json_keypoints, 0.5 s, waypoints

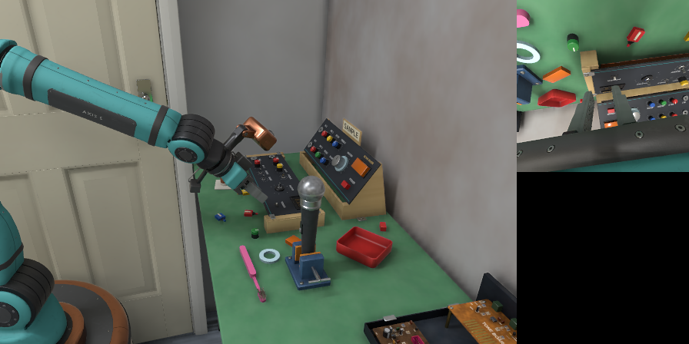R 668 113 101, 60 30 -74, -44 90 0, 28. Camera 730 -729 571, -7 90 -44, 100 7 -1
{"arm": {"points": [596.0, 77.2, 190.1, 678.8, 91.7, 101.2, 657.7, 134.7, 101.4]}}

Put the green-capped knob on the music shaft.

{"arm": {"points": [587.4, 26.1, 135.1, 673.8, 56.3, 53.8, 646.6, 95.8, 53.7]}}
